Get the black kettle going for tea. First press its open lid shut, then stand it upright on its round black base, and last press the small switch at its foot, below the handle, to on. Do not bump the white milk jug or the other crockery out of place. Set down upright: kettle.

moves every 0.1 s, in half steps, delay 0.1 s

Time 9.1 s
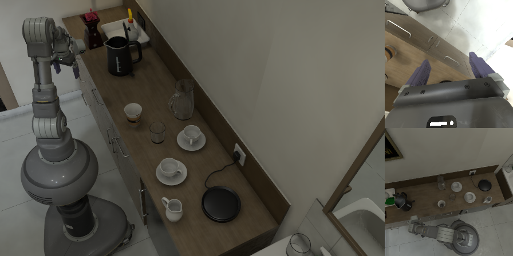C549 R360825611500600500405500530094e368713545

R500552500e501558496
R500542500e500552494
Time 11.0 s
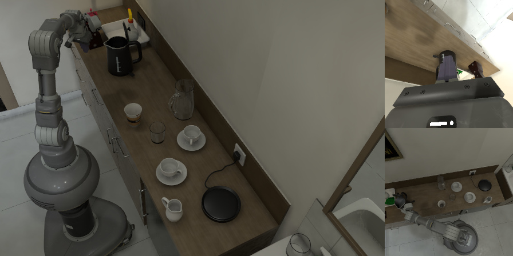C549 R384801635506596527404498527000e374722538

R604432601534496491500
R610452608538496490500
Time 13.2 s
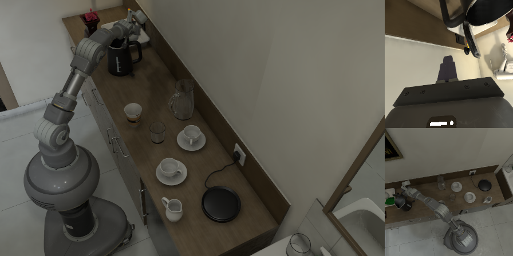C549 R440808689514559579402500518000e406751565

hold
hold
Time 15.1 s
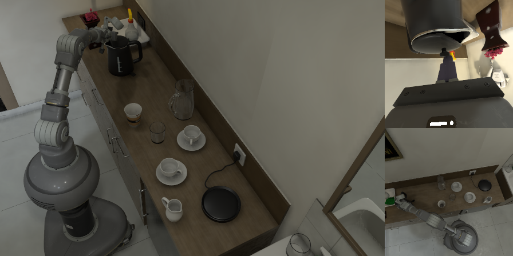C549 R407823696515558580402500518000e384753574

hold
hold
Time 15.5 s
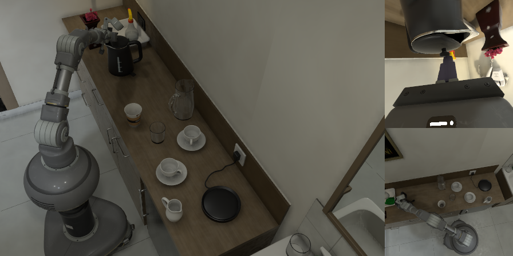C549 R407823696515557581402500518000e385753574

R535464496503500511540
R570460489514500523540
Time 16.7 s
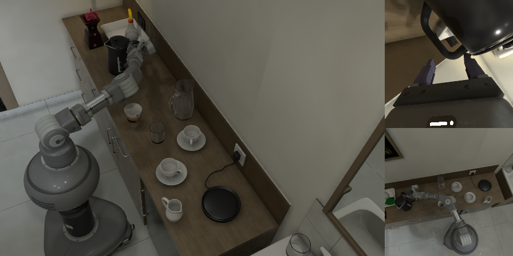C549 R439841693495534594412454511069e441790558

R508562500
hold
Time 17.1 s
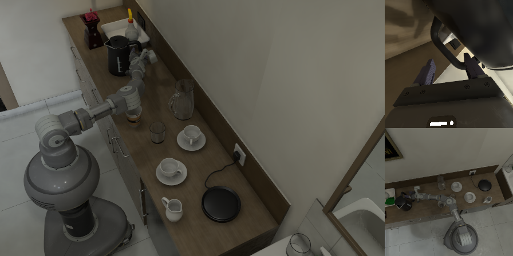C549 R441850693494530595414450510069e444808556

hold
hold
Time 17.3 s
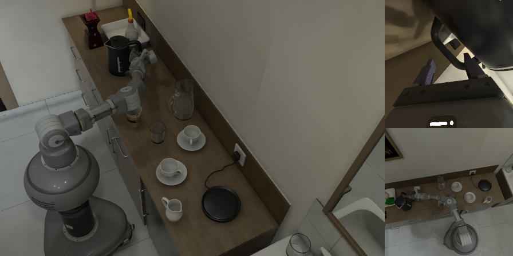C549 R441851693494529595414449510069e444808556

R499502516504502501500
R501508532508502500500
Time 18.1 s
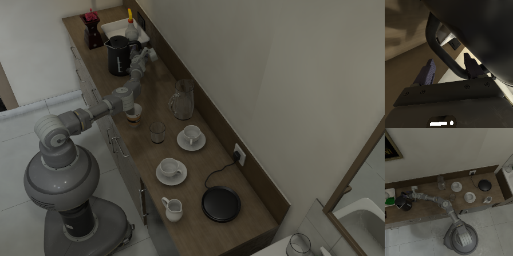C549 R441853704494526596414449509069e435818565

R498504535
R499496518500502500475
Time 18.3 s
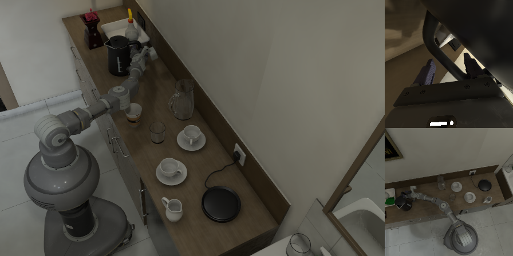C549 R440854708494526596415449509069e430821569

R500486506
R499482502
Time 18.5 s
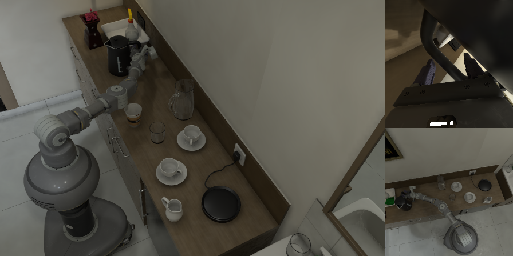C549 R440854710495526597415449509059e427822572

hold
hold
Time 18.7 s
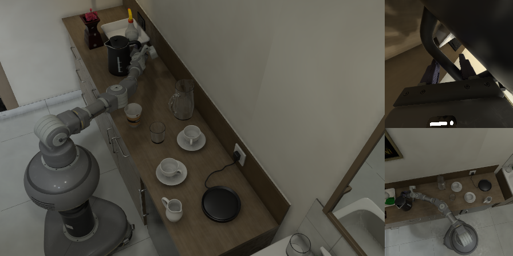C549 R441854710495526596414450509048e427821572

hold
hold
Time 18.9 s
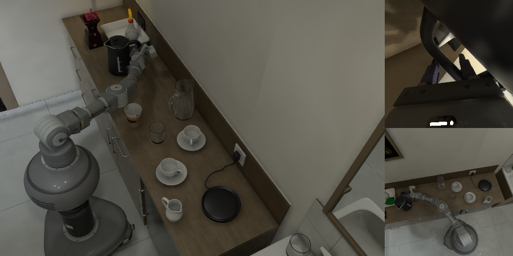C549 R440853710495526596413451509048e427821572

R501490498
hold
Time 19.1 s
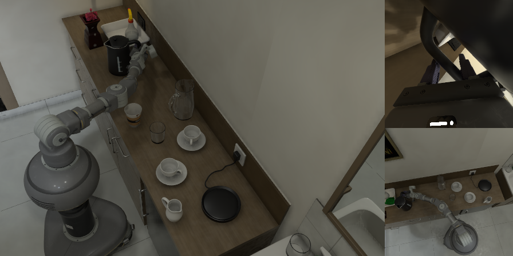C549 R440853710495526596413451509048e427821572

hold
R501494498500500506500
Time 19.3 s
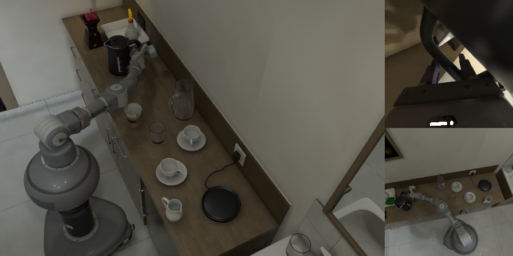C549 R440853710496526597413451509048e427820572

hold
hold
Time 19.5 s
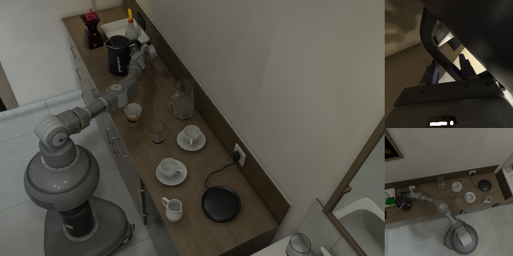C549 R440853710495526597413451509048e427820572

hold
hold
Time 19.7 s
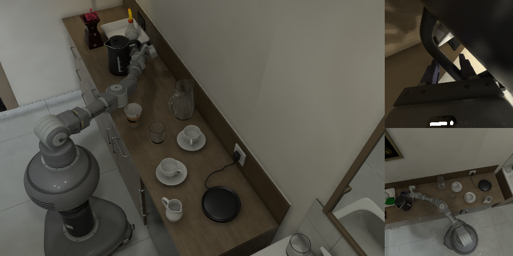C549 R440853710495526597413451509048e427821572

R498470493
R497448489
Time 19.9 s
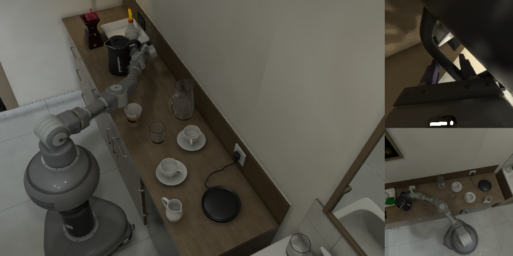C549 R440853710495526597413451509048e427821572

R496430486
R496430484
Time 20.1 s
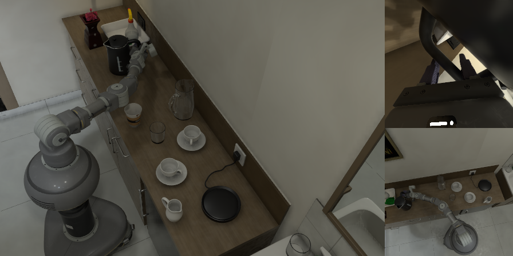C549 R440849710496525597413452509051e428819571

R496444486
R497464491499500510493
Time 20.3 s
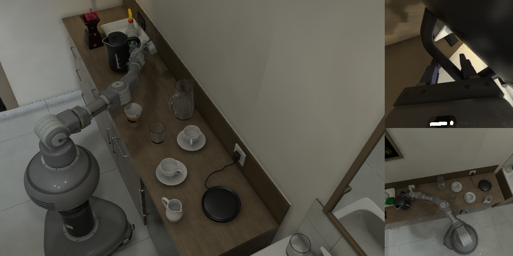C549 R440845709496525597413452509051e431814570

R500480494499500510504
R499488496499500512500
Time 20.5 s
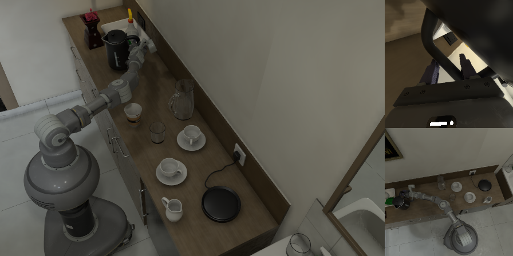C549 R440842708496526597413452509050e432810569

hold
R499492496500500515500
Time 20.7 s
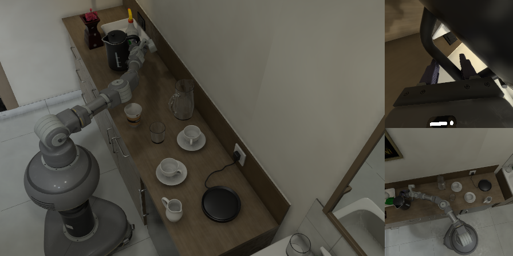C549 R440842708496526597413452509050e432810569

R499492496498500514500
hold
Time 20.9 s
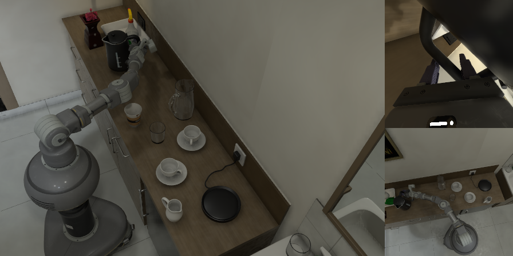C549 R440842708495525597413451509050e432810569

R499492498499500512500
hold
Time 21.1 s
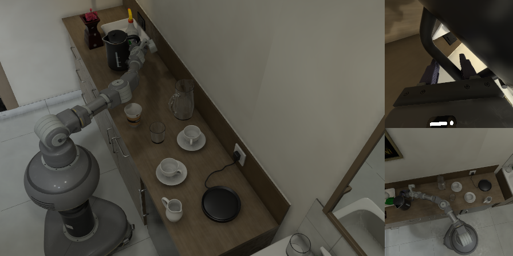C549 R440842708495526596414450509050e432810569

hold
hold
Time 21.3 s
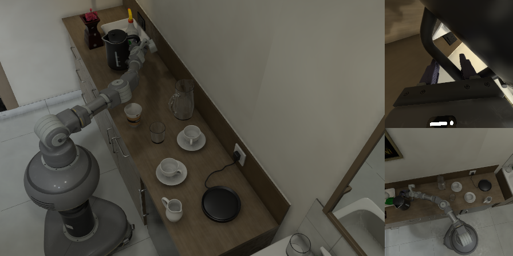C549 R440842708495526596414449509050e432810569

hold
hold
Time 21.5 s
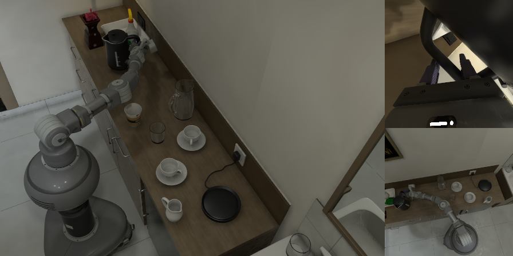C549 R440842708495526596414449509050e432810569

hold
R498490493
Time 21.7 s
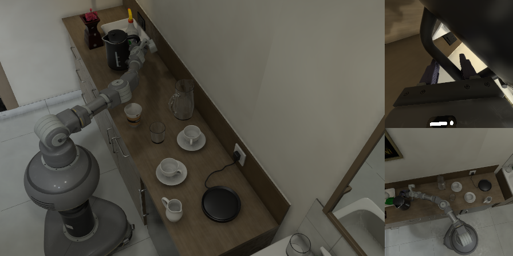C549 R440842708495526597414449509050e432810569

R498490491499500512500
hold
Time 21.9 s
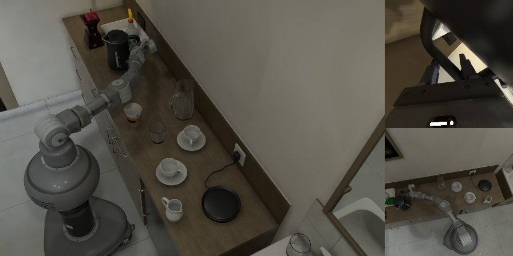C549 R440842708495526597414449509050e432810569

R500490494
hold
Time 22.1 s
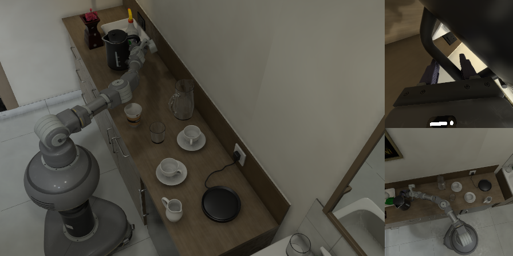C549 R440842708495526596415448509050e432810569

hold
R508482473497504510500
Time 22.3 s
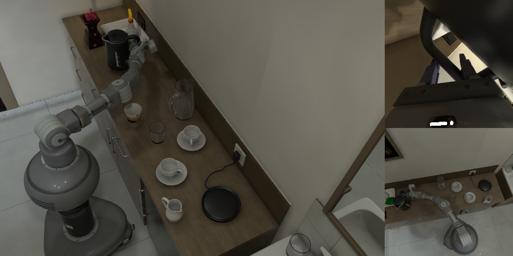C549 R440842708495526596415448509050e433809569

R518470445497506510500
R532456407495510511500
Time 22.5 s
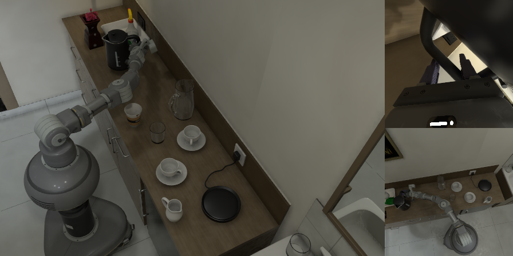C549 R440841707495526596415449510050e433809568

R544450380492512512500
R547448364490514512500
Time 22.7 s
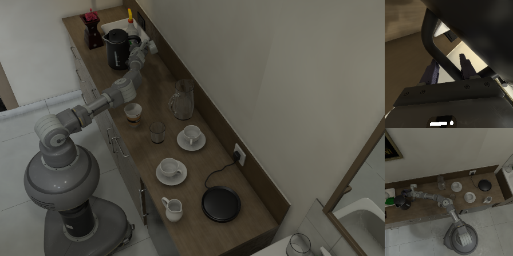C549 R443838700498527596415448513050e438803563

R551446355490516512500
R550448352490516512500
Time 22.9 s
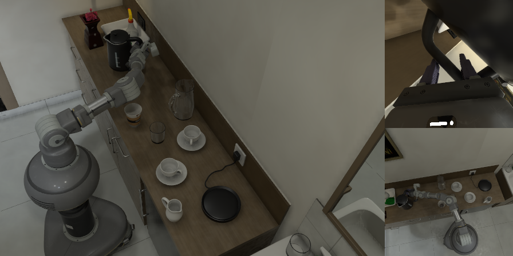C549 R446834690502529596416448517050e443793556

R550450350492518512500
R549452350494520513500
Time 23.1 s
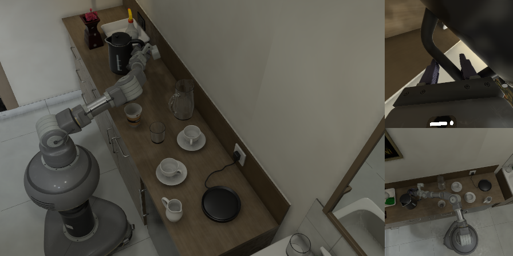C549 R450831679506531595418448522051e447783547

R549456350495520511500
R547460347495522511500
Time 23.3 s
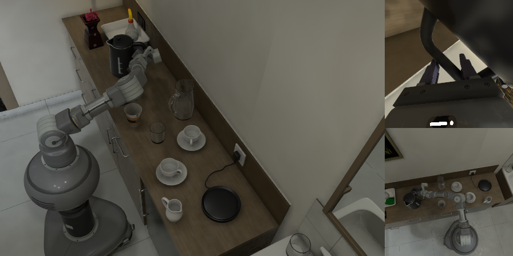C549 R454828668510532594419447527051e448775538

R545464347497522510500e503428378
R541468345497524510500e499440377
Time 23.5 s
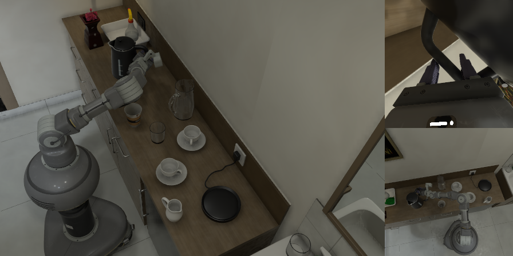C549 R458825657515534593421448532051e449768529

R540470345499524510500e493448375
R540472343500524508500e487454375
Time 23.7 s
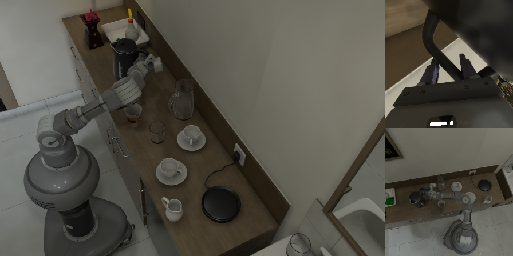C549 R462823645522535591424448538051e449762520

R538474342502524509500e480458375
R540476343502524509500e474462376
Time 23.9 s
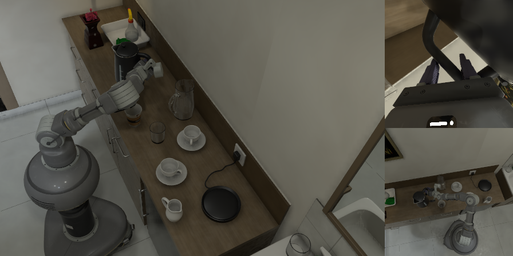C549 R465821633527535589426448543051e447757511

R540476343502524509500e470468376
R540476343502526509500e463472379
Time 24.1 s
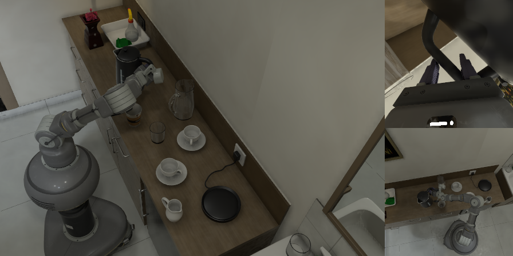C549 R468820621533536587429448548051e446754502

R542476343503526509500e456474381
R544478344504528507500e450476385
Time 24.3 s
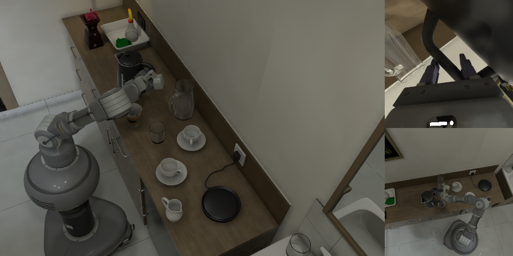C549 R471819610539536585432449553051e443750492

R546480343504530507500e444480392
R550480344504532507500e441482397
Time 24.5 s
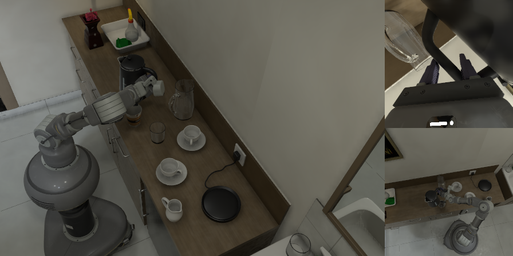C549 R475818598545536582436448557051e439748484

R551482342504532507500e437486402
R555482343504534507500e434488407
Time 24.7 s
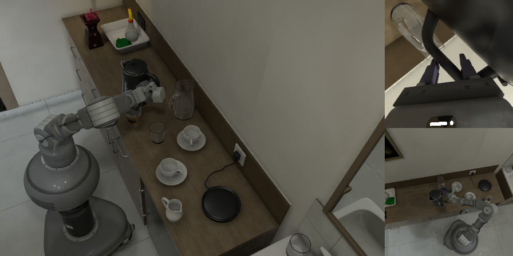C549 R478817586552536578441449563051e434745476

R557484344504536507500e433492416
R559484344504538507500e433494424
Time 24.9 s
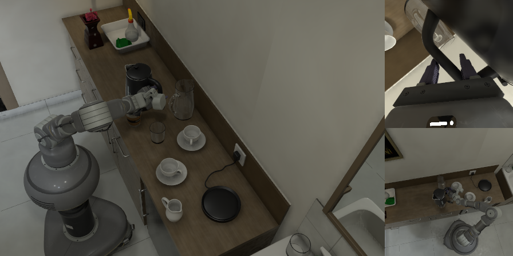C549 R483816574558536573447449568051e429743469

R560484345504538507500e435496431
R563486343507540506500e438498440
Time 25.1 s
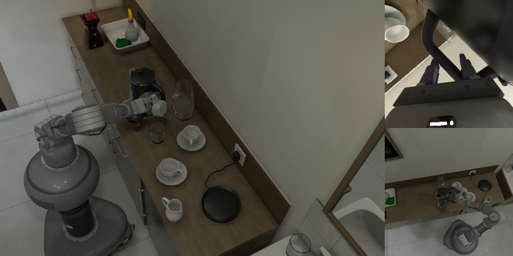C549 R487815563565537566454450573051e424742463

R565488342507542506500e444498450
R565488344507544504500e449500460
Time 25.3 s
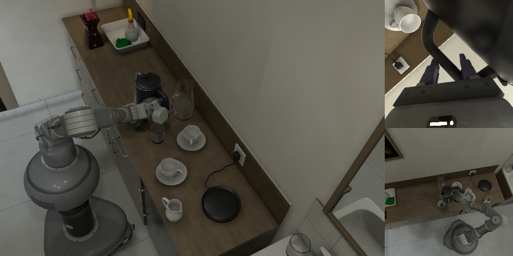C549 R492814551572537559462450578051e419740459

R567490343507544504500e455498470
R569490343507546504500e463500477
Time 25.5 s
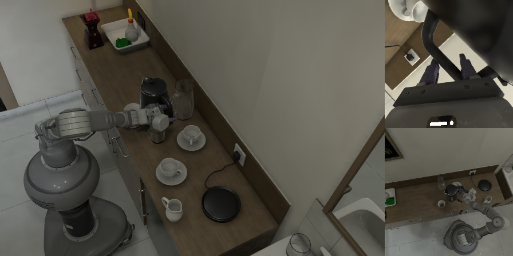C549 R497814539578537551471450582051e415739456

R571492344507546504500e472500483
R573492344507548504500e480502490
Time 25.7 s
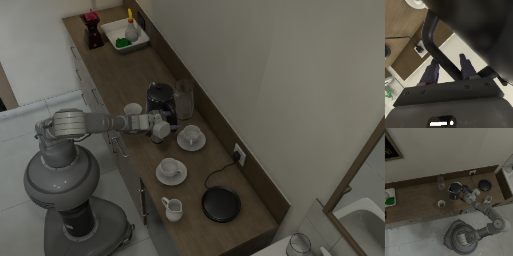C549 R502814528583537541480451585051e411738454

R571494344507548504500e490506493
R571492344508550502500e497508495
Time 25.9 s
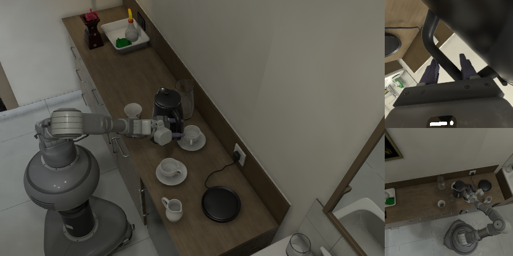C549 R508814516588537530491451587051e409738454

R571492344508550500500e503510497
R571492346508550500500e513516500
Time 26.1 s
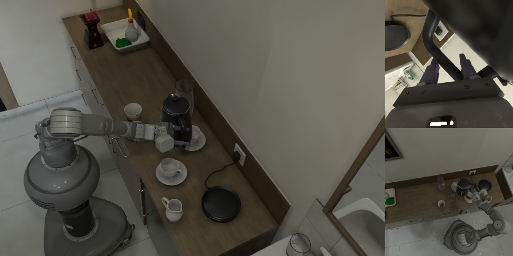C549 R512814507590538521499452588051e409737454

R569492345508550500500e519518499
R569492345508548500500e523520499
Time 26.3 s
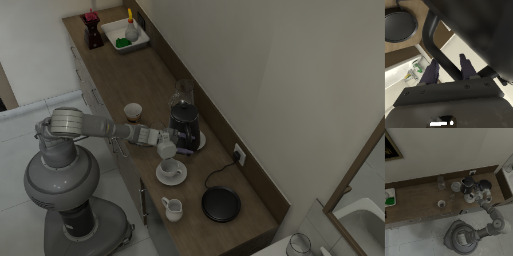C549 R519814493592538506514452587051e409737455

R567492345509548498500e528524496
R567492345509548497500e537528496
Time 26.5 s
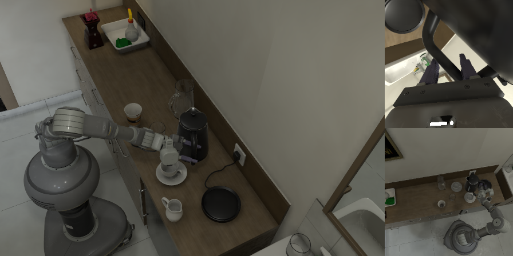C549 R524814481592538494525453585051e411738455

R564496346509548497500e542532498
R561510351507550496500e552544492
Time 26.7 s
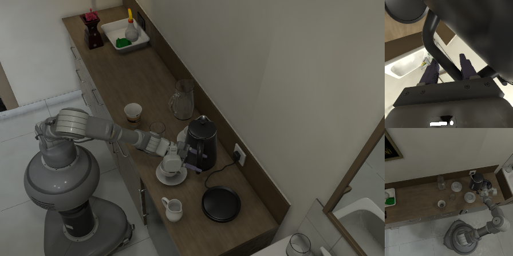C549 R530814469591538482535453581051e413739456

R555532358507548496500e562558487
R545560376507546496500e569574479
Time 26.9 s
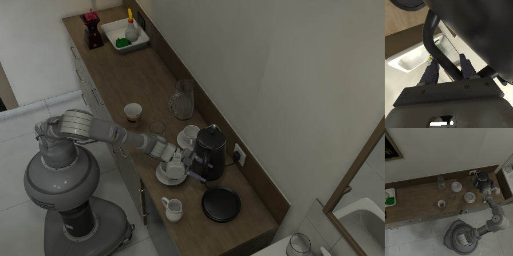C549 R534815458588538470545454576051e417741456

R534582393508540494500e570586475
R523600415506536493500e571598473
